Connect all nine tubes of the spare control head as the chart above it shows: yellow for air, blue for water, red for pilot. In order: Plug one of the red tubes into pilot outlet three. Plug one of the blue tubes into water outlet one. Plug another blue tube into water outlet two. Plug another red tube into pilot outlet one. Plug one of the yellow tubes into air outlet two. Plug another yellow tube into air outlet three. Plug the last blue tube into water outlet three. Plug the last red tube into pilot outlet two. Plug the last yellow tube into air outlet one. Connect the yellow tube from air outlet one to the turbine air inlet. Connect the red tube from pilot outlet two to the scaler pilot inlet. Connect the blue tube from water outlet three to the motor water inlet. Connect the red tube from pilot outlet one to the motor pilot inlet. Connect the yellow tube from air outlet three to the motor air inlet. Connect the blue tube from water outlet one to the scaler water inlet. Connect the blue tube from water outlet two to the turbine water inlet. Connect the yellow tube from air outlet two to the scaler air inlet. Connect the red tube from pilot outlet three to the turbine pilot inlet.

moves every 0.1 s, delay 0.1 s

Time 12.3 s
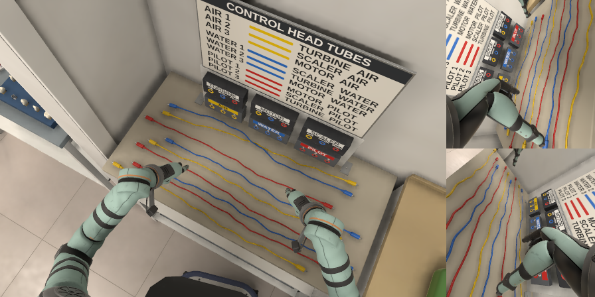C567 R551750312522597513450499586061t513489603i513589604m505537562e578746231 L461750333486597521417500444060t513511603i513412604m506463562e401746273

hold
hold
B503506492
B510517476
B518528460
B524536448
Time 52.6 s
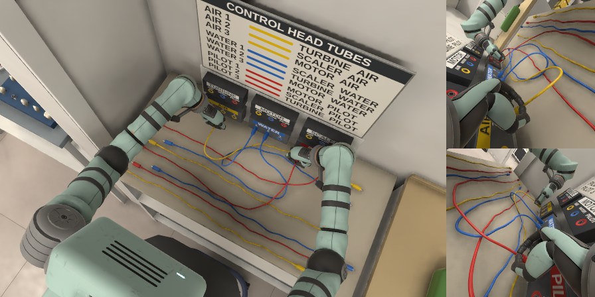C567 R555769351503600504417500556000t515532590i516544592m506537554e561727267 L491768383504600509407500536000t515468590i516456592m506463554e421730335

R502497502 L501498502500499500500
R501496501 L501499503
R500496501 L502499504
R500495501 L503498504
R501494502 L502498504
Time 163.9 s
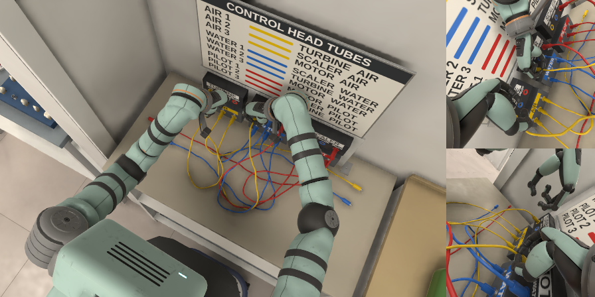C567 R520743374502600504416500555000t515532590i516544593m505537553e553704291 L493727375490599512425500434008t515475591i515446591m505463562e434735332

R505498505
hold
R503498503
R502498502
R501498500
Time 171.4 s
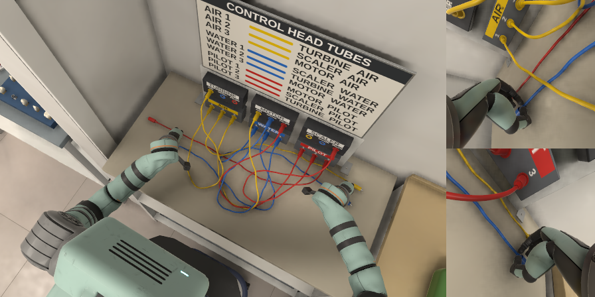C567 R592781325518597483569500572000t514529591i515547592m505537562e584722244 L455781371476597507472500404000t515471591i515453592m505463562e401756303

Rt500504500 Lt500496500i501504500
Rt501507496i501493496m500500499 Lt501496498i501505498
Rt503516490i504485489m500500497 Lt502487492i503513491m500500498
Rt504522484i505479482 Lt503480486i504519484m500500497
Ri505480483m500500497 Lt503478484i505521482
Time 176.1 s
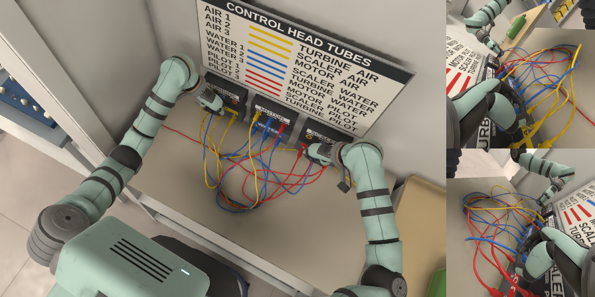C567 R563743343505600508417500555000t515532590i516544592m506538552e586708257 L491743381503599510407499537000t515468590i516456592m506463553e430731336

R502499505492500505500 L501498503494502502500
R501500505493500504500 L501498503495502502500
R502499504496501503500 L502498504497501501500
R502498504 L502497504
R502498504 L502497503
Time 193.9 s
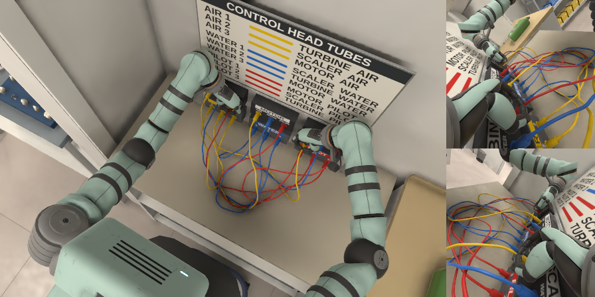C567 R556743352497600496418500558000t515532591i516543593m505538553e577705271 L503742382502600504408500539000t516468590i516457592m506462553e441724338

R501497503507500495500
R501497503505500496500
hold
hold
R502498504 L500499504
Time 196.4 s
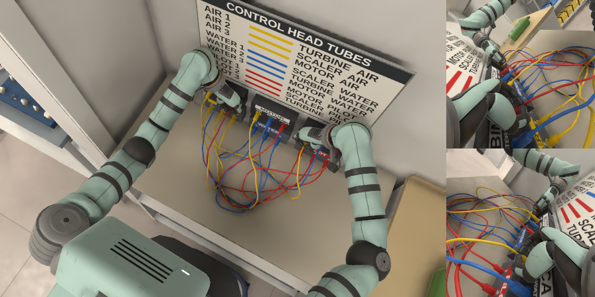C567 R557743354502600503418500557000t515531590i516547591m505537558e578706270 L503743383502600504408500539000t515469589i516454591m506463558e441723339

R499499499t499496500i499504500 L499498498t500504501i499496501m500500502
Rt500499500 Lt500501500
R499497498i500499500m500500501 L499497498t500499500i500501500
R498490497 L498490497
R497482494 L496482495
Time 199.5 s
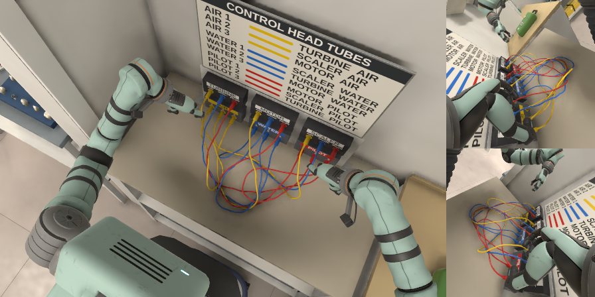C567 R563724322510599511429500570028t513512591i513567591m505537562e596696234 L472724369503599514402500518028t513489591i513432592m505463562e409731338

done
